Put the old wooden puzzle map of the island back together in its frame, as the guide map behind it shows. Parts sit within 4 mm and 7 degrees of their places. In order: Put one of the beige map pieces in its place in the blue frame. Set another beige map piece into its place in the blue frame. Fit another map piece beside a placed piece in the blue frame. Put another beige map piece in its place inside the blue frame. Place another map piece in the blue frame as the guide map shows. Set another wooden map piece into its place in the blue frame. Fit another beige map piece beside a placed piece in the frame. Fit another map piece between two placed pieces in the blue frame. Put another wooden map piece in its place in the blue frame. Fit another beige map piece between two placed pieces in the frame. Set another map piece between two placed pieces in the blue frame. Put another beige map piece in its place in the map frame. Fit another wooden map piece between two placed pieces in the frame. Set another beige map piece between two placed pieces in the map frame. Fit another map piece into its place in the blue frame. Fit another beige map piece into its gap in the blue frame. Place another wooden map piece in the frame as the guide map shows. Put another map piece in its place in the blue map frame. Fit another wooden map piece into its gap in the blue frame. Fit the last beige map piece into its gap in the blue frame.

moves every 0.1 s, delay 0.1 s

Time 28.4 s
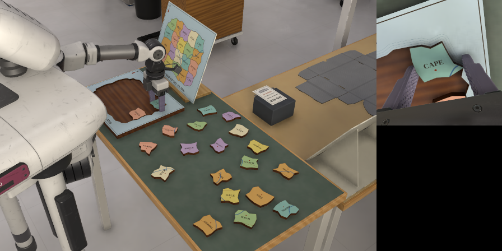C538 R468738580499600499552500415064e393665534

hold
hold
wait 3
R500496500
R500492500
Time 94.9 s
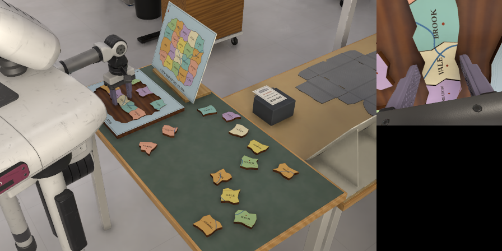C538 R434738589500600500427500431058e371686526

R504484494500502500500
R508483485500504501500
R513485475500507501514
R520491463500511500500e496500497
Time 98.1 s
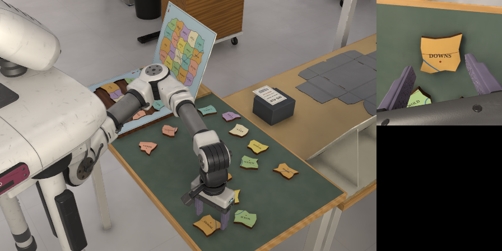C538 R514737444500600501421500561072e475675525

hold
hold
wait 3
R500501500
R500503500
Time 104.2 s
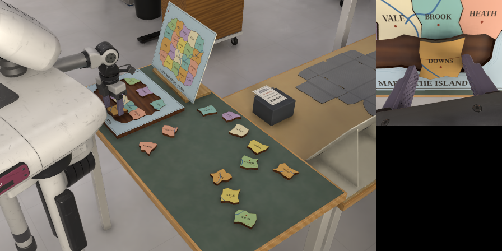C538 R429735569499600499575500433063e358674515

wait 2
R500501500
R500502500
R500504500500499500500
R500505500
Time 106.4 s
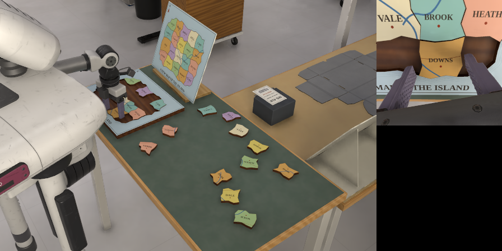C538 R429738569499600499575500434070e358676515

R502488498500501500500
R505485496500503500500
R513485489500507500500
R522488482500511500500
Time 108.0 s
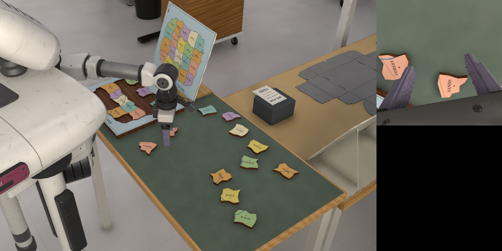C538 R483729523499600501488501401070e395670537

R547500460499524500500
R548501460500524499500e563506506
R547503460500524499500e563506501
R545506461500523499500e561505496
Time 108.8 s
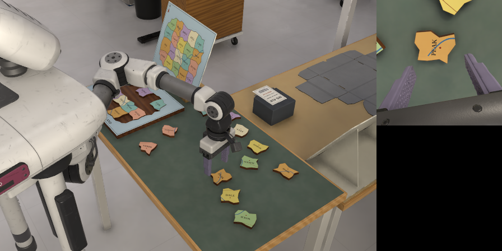C538 R521733491499600501431500428070e445672538

R505510496
R502507499499501500500
hold
R499501500500500500500
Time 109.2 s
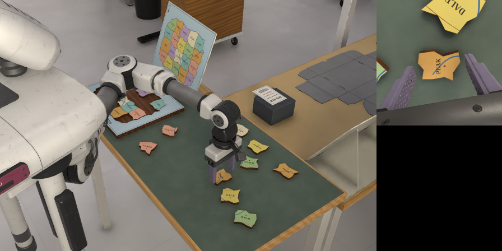C538 R524737488500600501426500432070e449675537

R499500500
hold
hold
hold
R501501500500499500500
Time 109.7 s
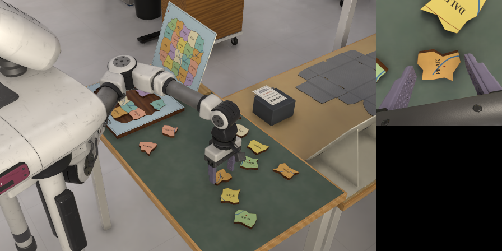C538 R523738489500600500426500432070e449675538

R501502500
R500504500
R500505500
R500505500
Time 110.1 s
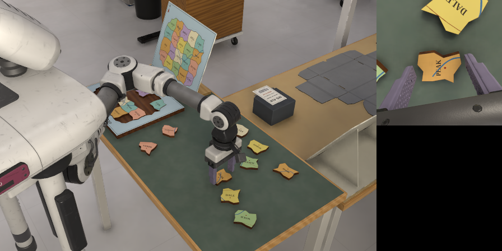C538 R524739489500600500427500432070e449675538

R500504500
R499503500
R499503500
hold
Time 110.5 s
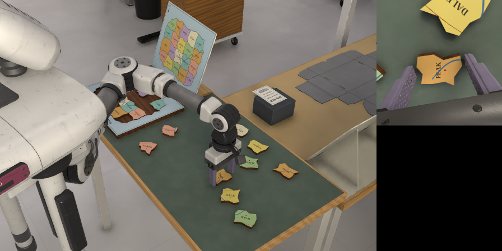C538 R524740489500600501427500432070e449676538

hold
R500500500500500500481
hold
hold
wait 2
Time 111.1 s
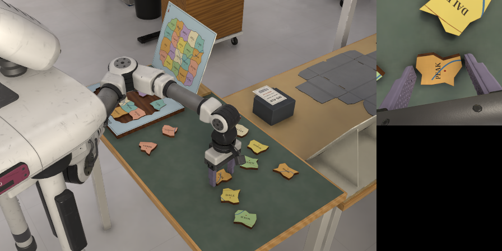C538 R523741489500600501427500432068e449676538

hold
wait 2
R500495500
R500490500
R499484502
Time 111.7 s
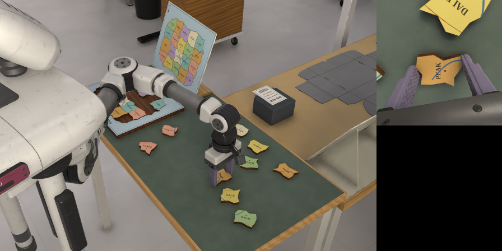C538 R523740488500600500427500432061e449676538

R497480506
R491478515
R485479525500499500500
R477484537
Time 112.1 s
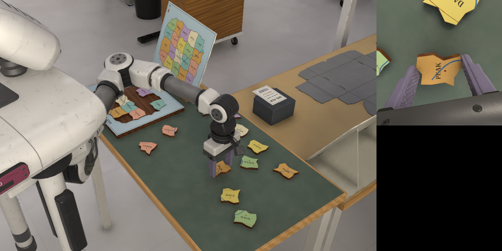C538 R522732492500600501427500432061e445672538

R472490546500499500500
R468496552
R467499555500499500500
R467500556
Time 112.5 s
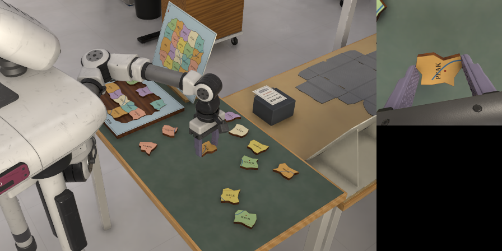C538 R510727510500600500428500431061e426671541

R466500556501498501500e456509498
R466500556e460508496
R467501556500499500500
R466500555500499500500
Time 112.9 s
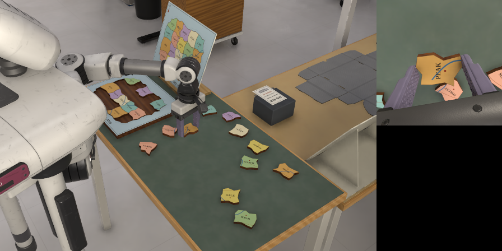C538 R496727534500600500429500429061e407675540

R466500555
R466500555501499500500
R467500556
R467500556500498501500
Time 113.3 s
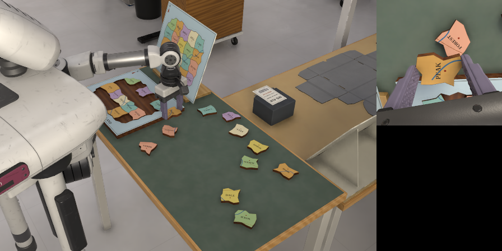C538 R482727557500600500430500428061e394676537

R467500556
R466500556501499500500
R466500555501499500500
R467500555
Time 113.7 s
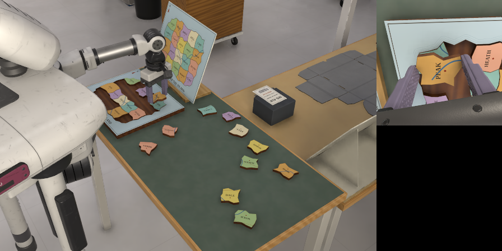C538 R467728581500600499432499427061e390677536

R468500554501499500500
R471500549501499500500
R475500542501499501500
R483502530501499501500
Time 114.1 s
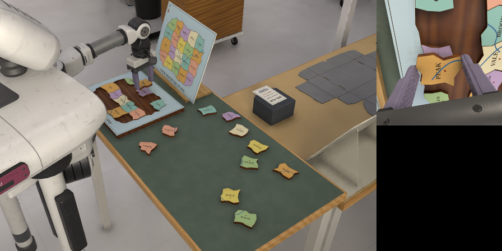C538 R453728603500600499433499426061e393678537

R490504519
R497508509
R499511503
R501512501
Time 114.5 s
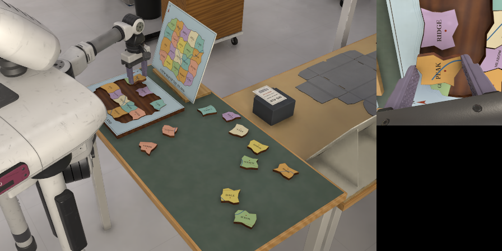C538 R448730612499600499433499425061e398679539

R501511500
R501509500
R500507500
hold
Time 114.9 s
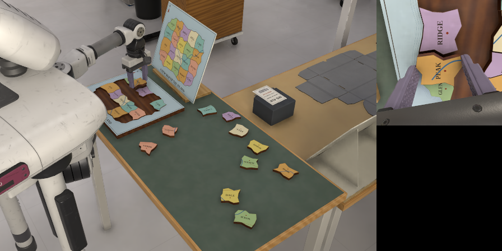C538 R448734613499600500433499425061e397681539

hold
hold
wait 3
R500502500500499500500
R500503500
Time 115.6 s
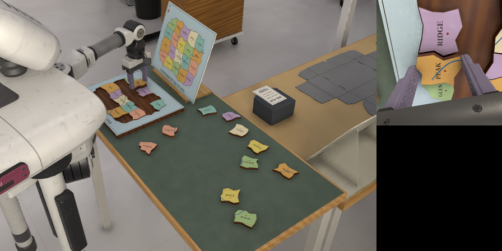C538 R448735613499600500434499425061e397681539

R500505500
R500505500
R500505501
hold
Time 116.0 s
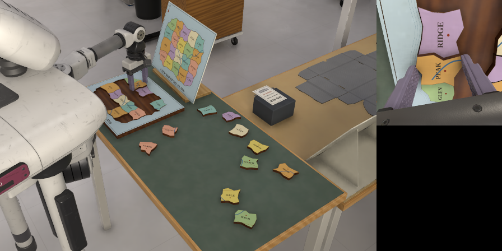C538 R448737613499600500434499425061e397682539

hold
hold
R501500500500500499510
R500500500500500499507
R500500500500500500500
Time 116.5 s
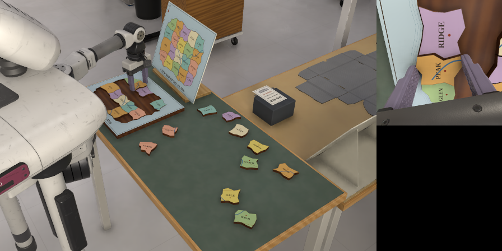C538 R448738613500600500434500425061e397683539

hold
hold
hold
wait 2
R500497500
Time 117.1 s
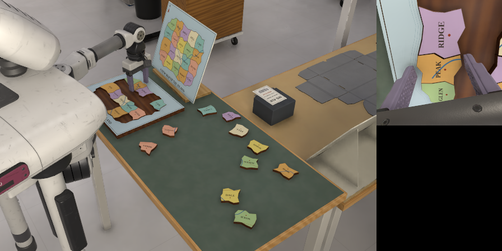C538 R448738613500600500434499425068e397683539

R500493499
R502488498
R505485495
R513485488
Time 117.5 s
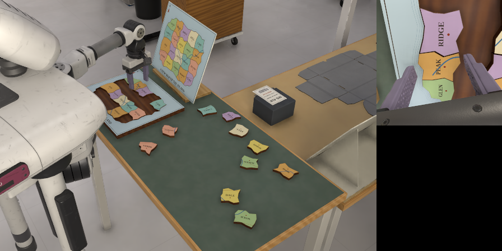C538 R448734612500600500434499425068e397681539

R521488480
R531493470
R539498462
R545500457500499500500
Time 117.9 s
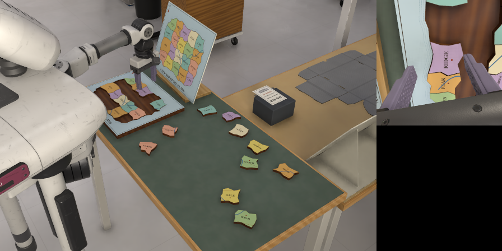C538 R459730602499600500434500425068e397678538

R547500455e509503503
R548500455e514503504
R549501456
R550500458
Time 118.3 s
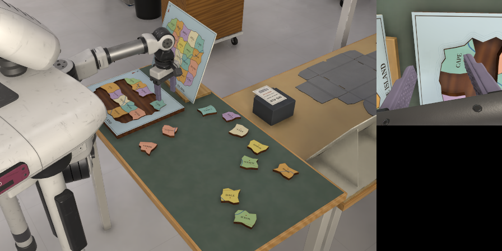C538 R479730583499600501435500424068e400679539

R552500459
R554500463499499500500
R555500466
R557500469
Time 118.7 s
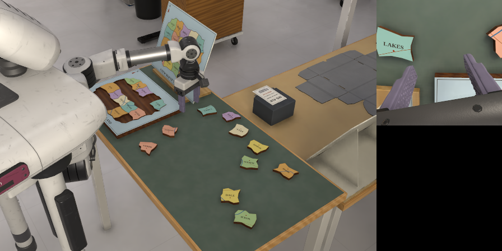C538 R501730567499600500436499424068e414678542

R558500470500500499500
R558502472
R556505474
R549509478500499500500
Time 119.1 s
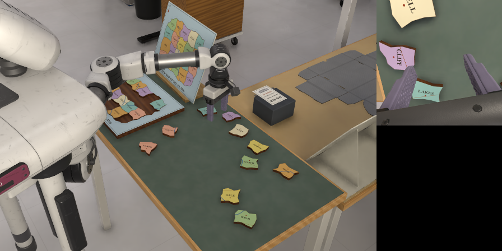C538 R526730554499600500436499423068e435677541

R539511482
R525512488
R514512494
R506509498
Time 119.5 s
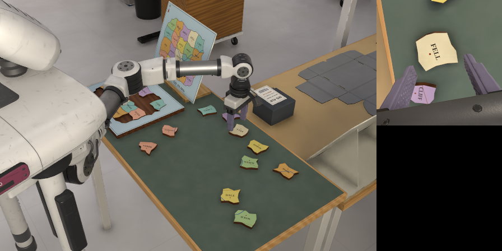C538 R540735548499600500436499423068e451679537

R502506499
R500503500
hold
hold
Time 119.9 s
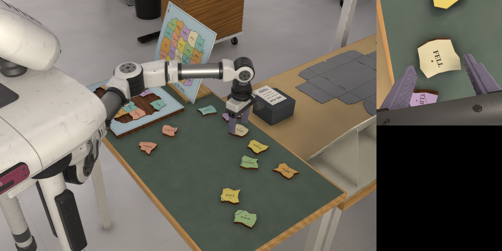C538 R541738547499600500436499423068e453681537

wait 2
R500501500
R500502500500499500500
R500503500
R500504500
R500504500
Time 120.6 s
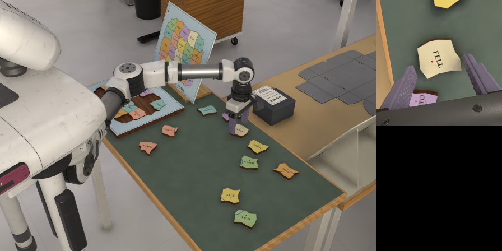C538 R541738547499600500437499422068e453681537

R500505500
R500505500
R500504500
hold
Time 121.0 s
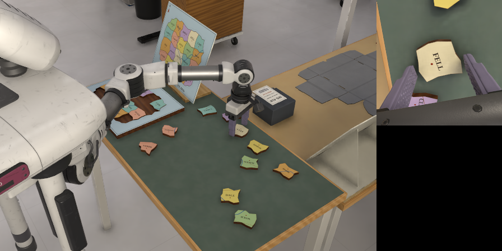C538 R541740547499600500437499422068e453682537

R500501500
R500500500501500499483
hold
R500500501500500500500
